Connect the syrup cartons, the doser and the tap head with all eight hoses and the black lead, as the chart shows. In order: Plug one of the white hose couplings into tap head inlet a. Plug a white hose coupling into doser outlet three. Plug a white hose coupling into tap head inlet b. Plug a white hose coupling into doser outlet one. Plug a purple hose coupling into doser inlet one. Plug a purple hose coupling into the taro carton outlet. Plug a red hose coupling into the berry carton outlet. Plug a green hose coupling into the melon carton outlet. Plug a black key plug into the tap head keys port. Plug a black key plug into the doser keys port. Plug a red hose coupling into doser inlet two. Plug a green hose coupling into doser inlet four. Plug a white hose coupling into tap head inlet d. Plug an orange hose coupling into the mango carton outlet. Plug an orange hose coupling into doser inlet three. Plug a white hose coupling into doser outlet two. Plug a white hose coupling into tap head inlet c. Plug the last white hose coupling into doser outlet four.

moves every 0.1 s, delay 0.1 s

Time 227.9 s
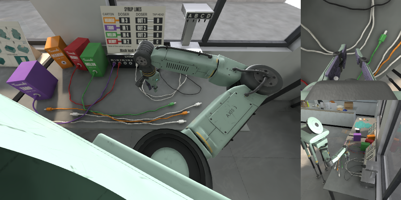C557 R507616344516598514565500424025e580560299 E524557

R539508472499518500500e523504457
R530508478499515500500e515502466
R523508482499512499500e510493472
R514506488499508499500e504486482
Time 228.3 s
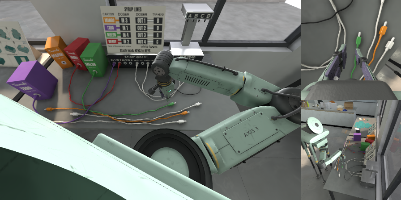C557 R524620330519598509541500409025e591561277 E524557

R509504493500505500500e501487487
R504502497500502500500
hold
hold
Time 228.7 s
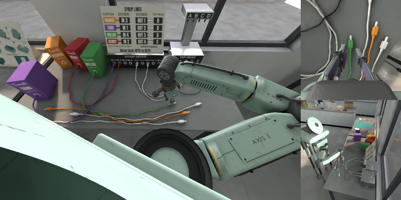C557 R528621328520598508535500406025e591558274 E524557

hold
hold
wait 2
R502504501
R504509502500501500500
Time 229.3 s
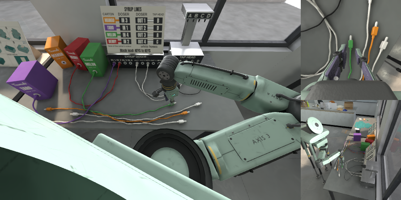C557 R528622328520598507535500406025e591558274 E524557

R504512503
R503513502500501500500
R501513501500501500500
R500511500
